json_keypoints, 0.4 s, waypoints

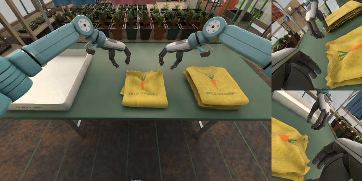R 659 -155 82, 1 15 -99, 45 88 14, 36, tips 15 21 124, 21 72 125, 4 72 126. L 670 68 82, 1 -15 -99, -41 90 -14, 36, tips 15 -21 124, 21 -73 126, 4 -72 125. Base. Head 0 50. Camera 199 0 435, 64 0 -77, 0 -100 0
{"right": {"points": [657.1, -172.7, 200.4, 645.9, -179.7, 77.9, 671.4, -130.2, 85.6], "thumb": [15.0, 21.0, 124.4], "index": [21.0, 72.4, 125.1], "middle": [4.1, 72.1, 125.7]}, "left": {"points": [669.1, 86.4, 201.1, 658.4, 93.9, 78.5, 681.2, 43.1, 86.3], "thumb": [14.9, -21.1, 124.1], "index": [21.1, -72.5, 125.6], "middle": [4.0, -72.1, 125.2]}, "base": [0.0, 0.0, 0.000], "head": [0.000, 0.874]}

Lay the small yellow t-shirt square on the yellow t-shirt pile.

{"right": {"points": [650.9, -187.0, 190.7, 648.5, -185.0, 67.6, 652.5, -131.0, 81.0], "thumb": [15.2, 21.0, 124.4], "index": [20.9, 72.5, 125.1], "middle": [4.2, 72.1, 125.7]}, "left": {"points": [661.8, 104.3, 191.5, 660.9, 103.0, 68.3, 662.7, 48.8, 81.5], "thumb": [15.1, -21.1, 124.0], "index": [21.1, -72.6, 125.6], "middle": [4.1, -72.2, 125.2]}, "base": [0.2, -0.3, 0.000], "head": [0.000, 0.872]}
